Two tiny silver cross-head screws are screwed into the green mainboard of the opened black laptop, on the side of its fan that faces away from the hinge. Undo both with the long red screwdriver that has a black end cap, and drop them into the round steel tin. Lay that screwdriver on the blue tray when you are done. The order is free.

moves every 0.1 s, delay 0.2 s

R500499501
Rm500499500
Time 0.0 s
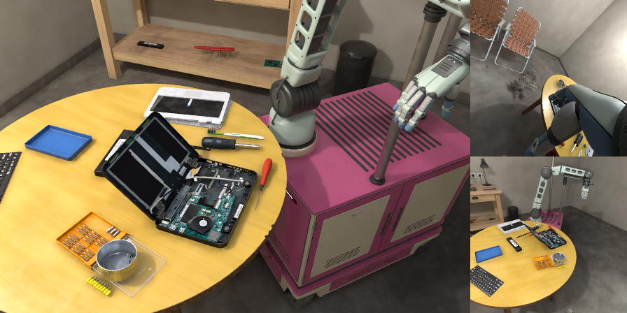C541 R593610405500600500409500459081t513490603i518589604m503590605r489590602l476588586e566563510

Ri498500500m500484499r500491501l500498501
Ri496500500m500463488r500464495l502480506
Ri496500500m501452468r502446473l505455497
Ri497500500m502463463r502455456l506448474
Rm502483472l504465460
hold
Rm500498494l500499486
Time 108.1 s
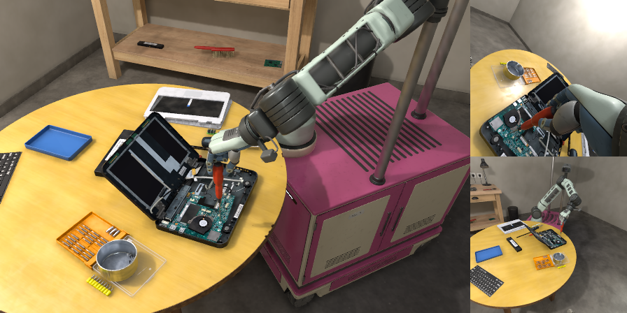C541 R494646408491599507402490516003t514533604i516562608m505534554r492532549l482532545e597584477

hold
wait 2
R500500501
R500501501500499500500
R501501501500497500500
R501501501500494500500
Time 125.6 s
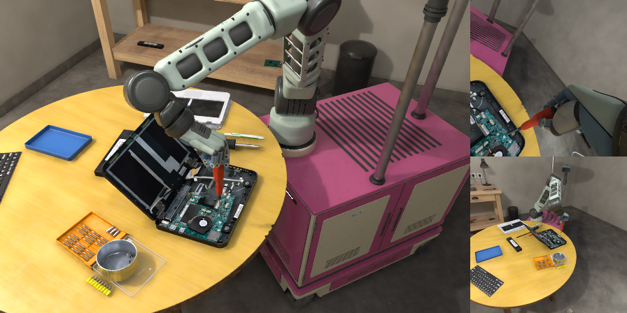C541 R490643408510599493598490486003t514533604i516562608m505534554r492532549l482532545e542578472

R502498505500542500500
R502498505500548500500e523476548
R503498504500549501500e521476555
R504498504500548501500e518479559
R504499503500545500500e505481563
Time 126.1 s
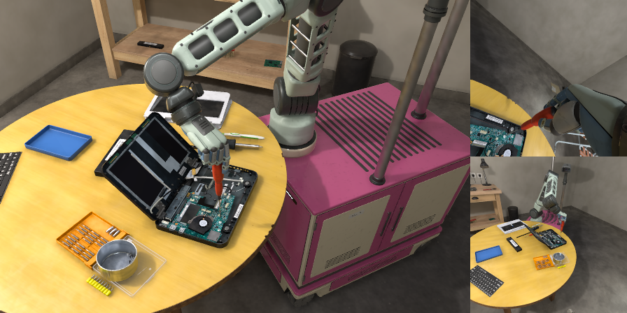C541 R491643409504599489573489433003t514533604i516562608m505534554r492532549l482532545e550570486

R503498502500539500500e492485560
R502497501500531501500e489491547
R503498500500525501500
R504499500500524501500
R503498500500522501500
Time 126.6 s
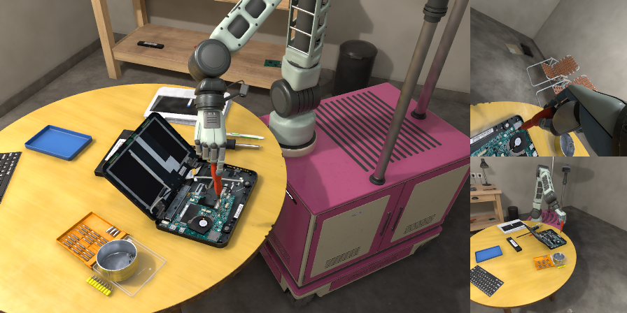C541 R491643410495599490505490401003t514533604i516562608m505534554r492532549l482532545e552561515

R502498499499520501500
R502499499499519500500
R502499500500519500500
R501499500500519500500
R502499499500521500500
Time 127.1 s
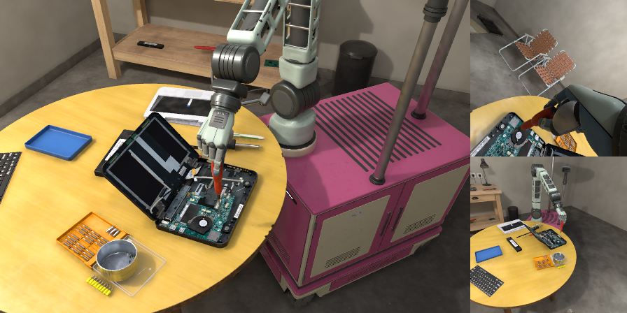C541 R492643410491599492466490406003t514533604i516562608m505534554r492532549l482532545e547560526

R502499499500525500500
R501498499500528501500
R501499498500530500500
R502499497500538500500
R502499497501544500500
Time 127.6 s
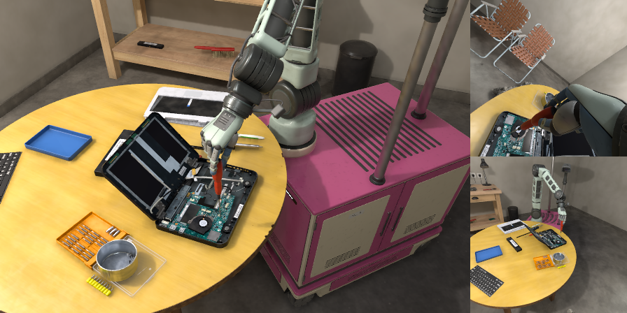C541 R493643410488599497431490429003t514533604i516562608m505534554r492532549l482532545e550561522

R504499497500545501500
R502500497500540500500e539520448
R501500498500530500500e525518458
R501500498501522500500e516514469
R501499500501513500500e508509482
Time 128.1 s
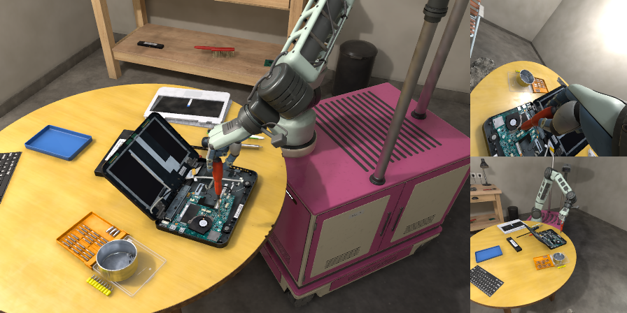C541 R494643408490599506401490495003t514533604i516562608m505534554r492532549l482532545e572567498

R500498500500506500500
R500498501500502500500
hold
hold
R501499501
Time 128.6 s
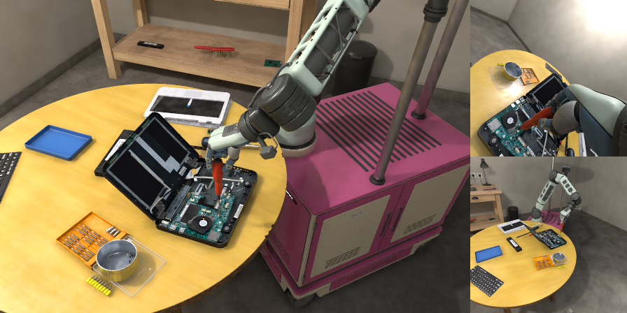C541 R494643408491599508402490518003t514533604i516562608m505534554r492532549l482532545e576572488

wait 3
R500500500
R501501500
R501502500
R501503500
R501503500
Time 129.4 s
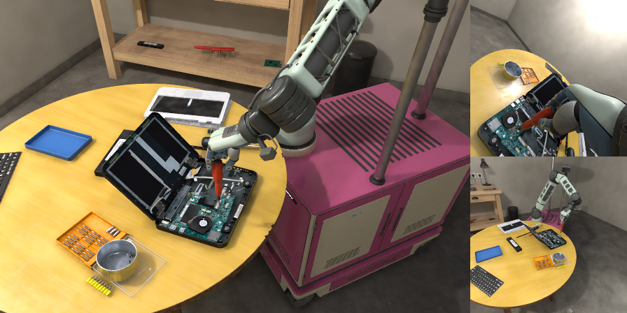C541 R494643408491599509402490518003t514533604i516562608m505534554r492532549l482532545e577572488

R500502501
R500500501
hold
hold
hold
R501500500
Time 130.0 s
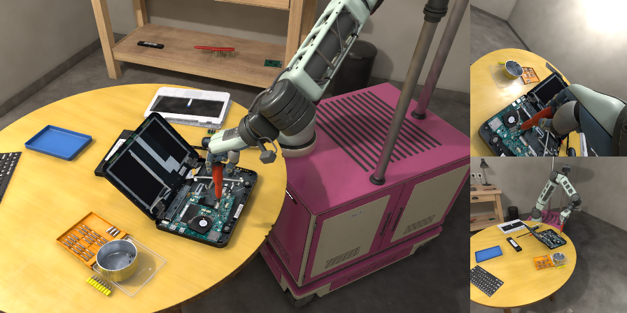C541 R494645407491599509402490518003t514533604i516562608m505534554r492532549l482532545e577572487

hold
hold
R500499501
R500500501
hold
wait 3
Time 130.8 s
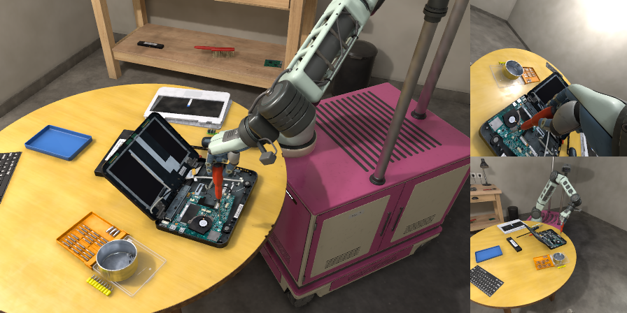C541 R494646407491599509402490518003t514533604i516562608m505534554r492532549l482532545e577573487

hold
hold
R501500501
R501501501500499500500
R500501501500496500500
R500501502500492500500
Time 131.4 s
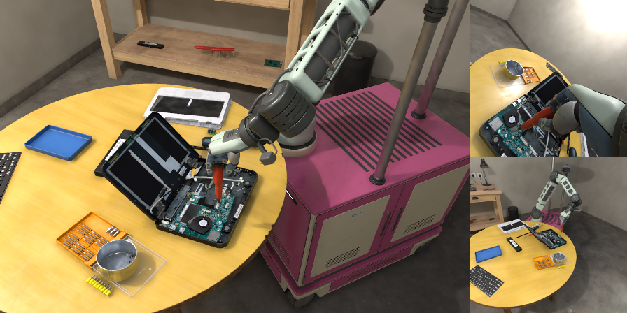C541 R494646407491599509402490518003t514533604i516562608m505534554r492532549l482532545e577573487

R501500503500487500500
R501500502500482500500
R500500503500479500500
R501500503499478500500
R501500503499477500500
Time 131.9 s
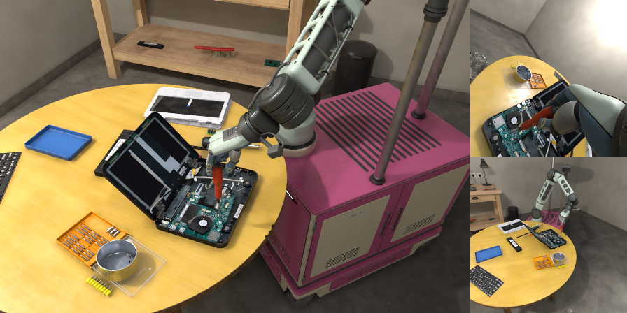C541 R494646408489599507401490495003t514533604i516562608m505534554r492532549l482532545e575569494

R500500503500477500500
R499500503500476500500
R500500502500476500500
R500501503500476500500
R500500502500477500500
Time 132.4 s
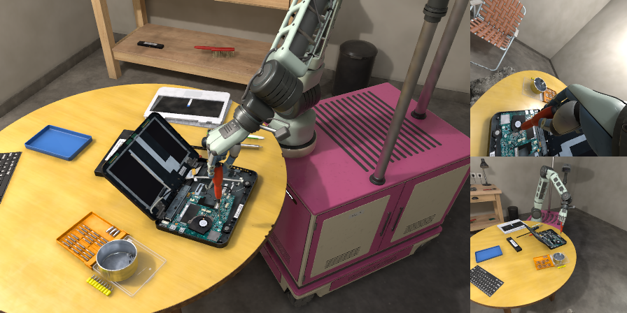C541 R493646409488599501412490454003t514533604i516562608m505534554r492532549l482532545e564563509

R499500502500477500500
R499500502500477500500
R499500503500477500500
R500500502500477500500
R499500502500477499500
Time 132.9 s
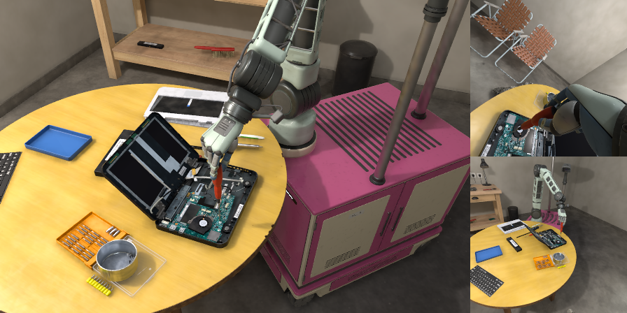C541 R493646409489599496439490421003t514533604i516562608m505534554r492532549l482532545e552561521

R499500502499478499500
R499500501499477500500
R499501501500476500500
R499500500500476500500
R499500499500476500500
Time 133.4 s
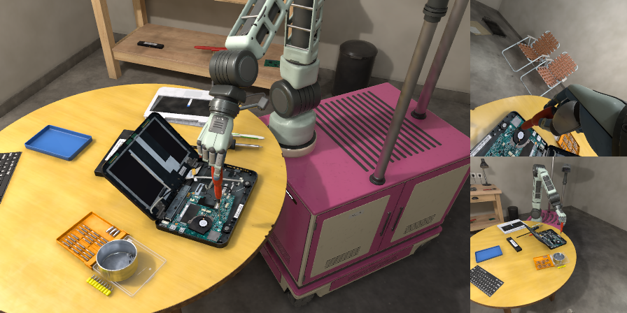C541 R492646410492599492477490403003t514533604i516562608m505534554r492532549l482532545e549561522

R499500499500476500500
R499500500500476500500
R499501500500476500500
R499500499500476500500
R499501499500476499500
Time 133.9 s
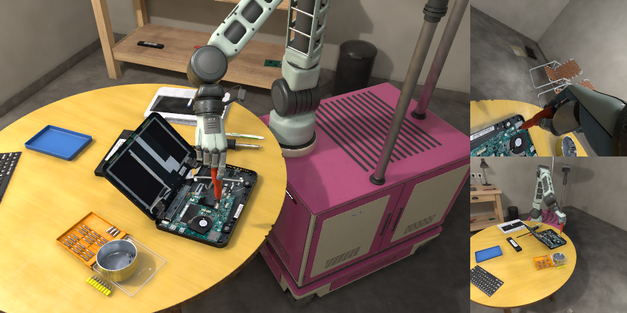C541 R491646410496599489520490403003t514533604i516562608m505534554r492532549l482532545e551562512

R499501499500476499500
R499500498500476500500
R500500498500476500500
R500501499500477500500
R499501498500477500500
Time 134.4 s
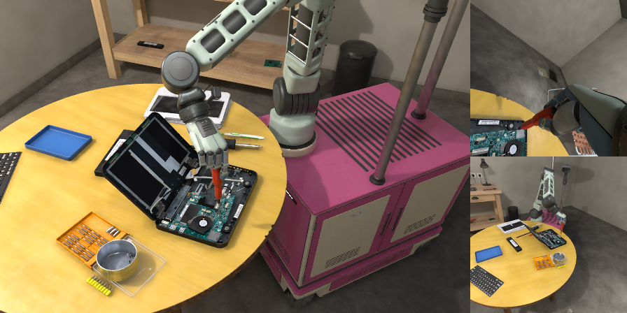C541 R491646409501599488560490421003t514533604i516562608m505534554r492532549l482532545e550566495

R499500498500477499500
R500501498501477499500
R500501499501480500500
R501500499500484500500
R501500499500489500500
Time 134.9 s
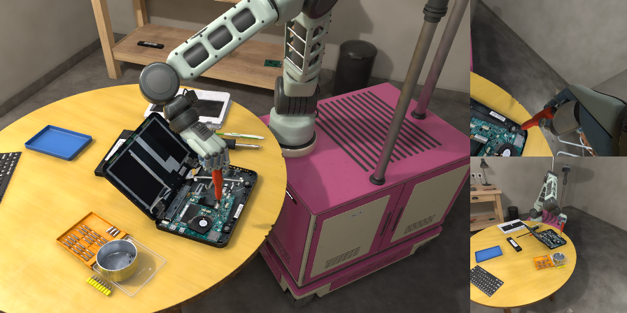C541 R490646408506599489587489452003t514533604i516562608m505534554r492532549l482532545e545572482

R501501499500494500500
hold
hold
R500498501
R500495501e503501497
